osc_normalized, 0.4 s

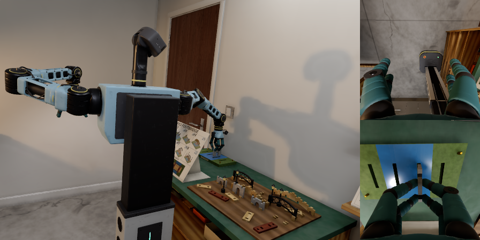R 323 -704 85, -3 0 -100, -100 -5 3, 2, tips 19 -9 130, 19 9 130, -19 9 130, -19 -9 130. L 450 208 309, 0 0 -100, 0 -100 0, 112, tips 19 66 131, 19 -66 131, -19 -66 131, -19 66 131. Base. Camera -946 387 567, 84 -51 -18, -51 -86 9

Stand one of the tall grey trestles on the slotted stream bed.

[0.006, -0.002, -0.040, -0.012, 0.001, 0.014, 1.00, 0.000, 0.000, 0.000, 0.000, 0.000, 0.000, 0.000, 0.000, 0.000, 0.000, 0.000, 0.000, 0.000, 0.000, 0.000, 0.000, 0.000, 0.000, -1.00, 0.000, 0.000, 0.000, 0.000, 0.000, 0.000, 0.000, 0.000, 0.000, 0.000, 0.000, 0.000, 0.000, 0.000, 0.000]
